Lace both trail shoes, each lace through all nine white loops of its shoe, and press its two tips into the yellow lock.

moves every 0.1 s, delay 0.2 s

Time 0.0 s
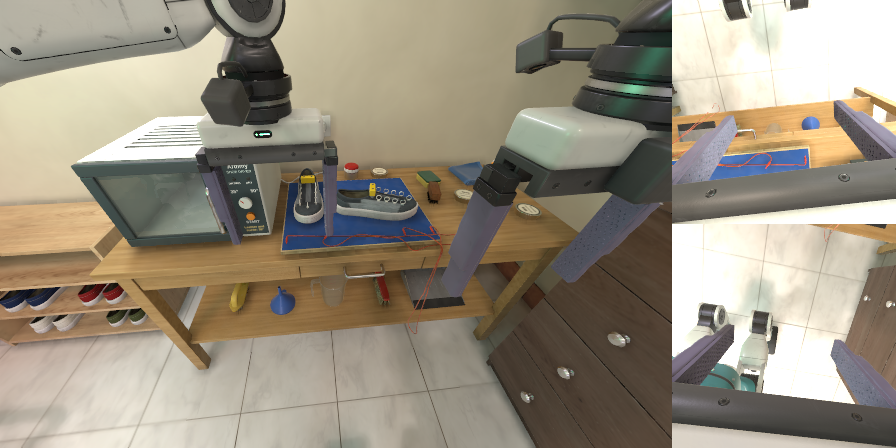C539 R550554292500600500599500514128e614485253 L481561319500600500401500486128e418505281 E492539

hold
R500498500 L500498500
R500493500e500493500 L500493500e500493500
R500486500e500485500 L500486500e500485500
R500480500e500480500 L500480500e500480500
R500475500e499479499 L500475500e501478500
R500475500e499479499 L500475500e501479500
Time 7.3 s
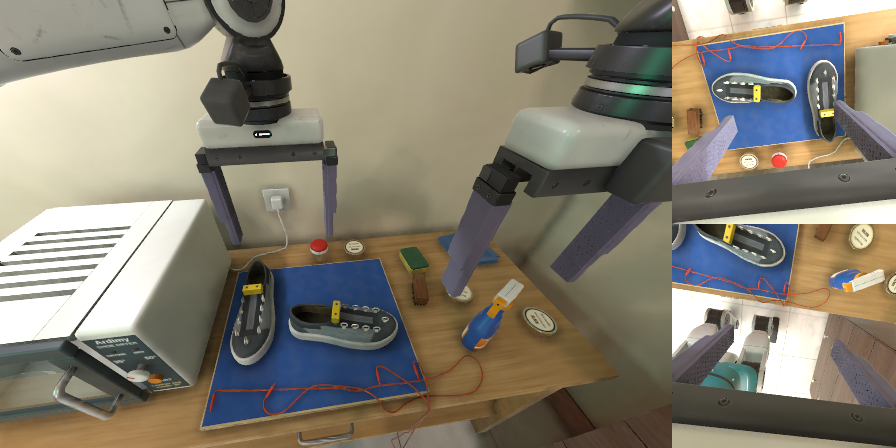C539 R550554292500600500599500514128e614485253 L481561319500600500401500486128e418505281 E492539

E534542
E525531
hold
hold
hold
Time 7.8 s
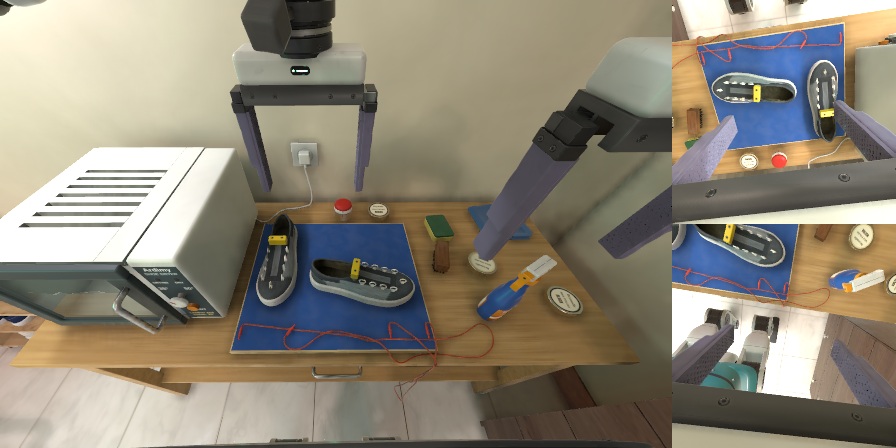C549 R558550287500600500600500501128e616482239 L494557323500600500400500500128e425501293 E500548

hold
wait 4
R498501499499502502500
R496502498499503504500
R495503497498504506500e505504495
R493503496497506509500e505504493
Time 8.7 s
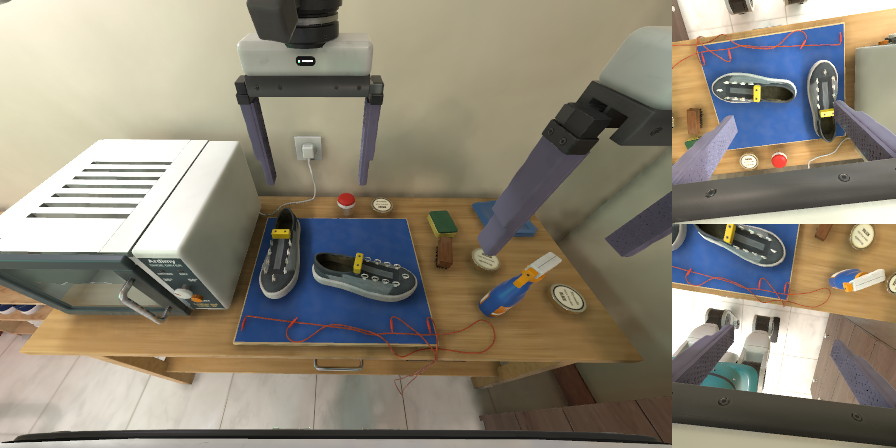C549 R558551287498600499600502498128e617483239 L494557323500600500400500500128e426501294 E500549

R490503496497508511500e507506493
R488503496496509512500e508508493
R486502497496511514500e509510492
R483500498495512516500e511512491
R481498498494513518500e512513491
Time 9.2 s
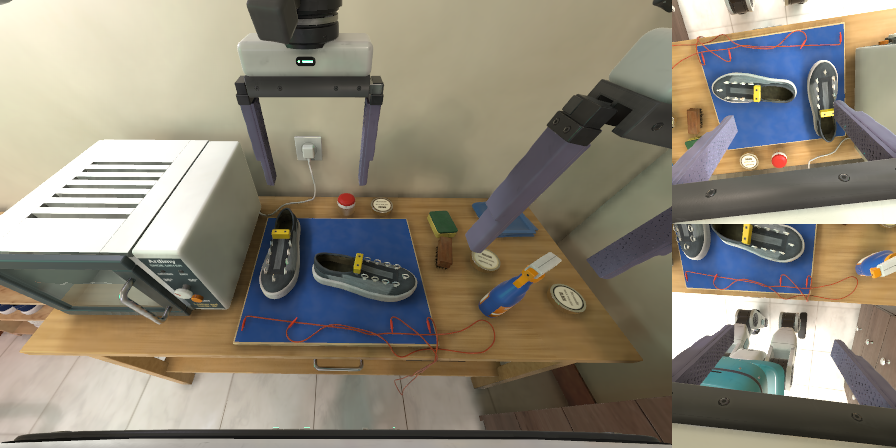C549 R553552285478597495596521483128e621486234 L494557323500600500400500500128e426501294 E500549

R479496500492515520500e513515490
R478493502491517522500e513518490
R478489505490518524500e514521490
R478485508489519525500e514522490
R479482512488520526500e513524491
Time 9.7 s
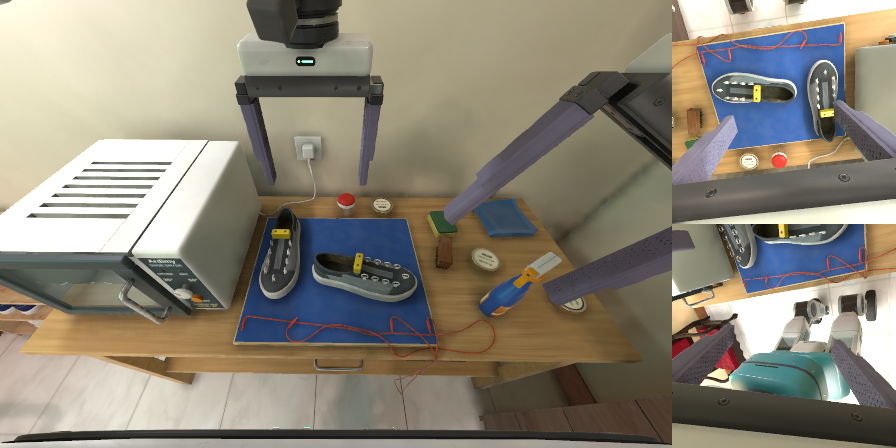C549 R541550285441581494573549453128e628496229 L494557323500600500400500500128e426501294 E500549

R481479516486521527500e512526493
R485477520483521528500e512528495
R490477523481521529500e512531495
R494479527478521529500e511533498
R497483530475520529500e509533502
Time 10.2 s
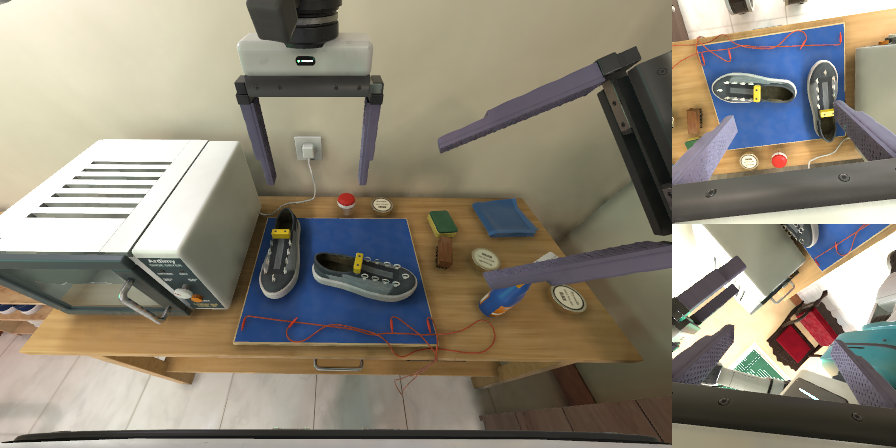C549 R531539293409540508517555418128e635510226 L494557323500600500400500500128e426501294 E500549

R500488533473520529500e508535502
R503494535470519528500e506533504
R504501536467517527500e504534509
R505508538464516526500e502533513
R503513540462515526500e501533515
